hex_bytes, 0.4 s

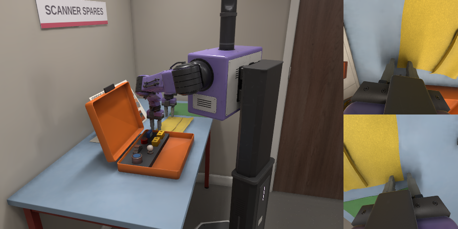R -31 637 1636, 0 100 0, -94 0 33, 34. L -112 638 1405, 0 100 0, 94 0 -34, 34. Base. Camera 1453, -1 36 93, 100 2 0

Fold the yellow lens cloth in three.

8027DE82C800800800A257F881A82B800800800A28800800800
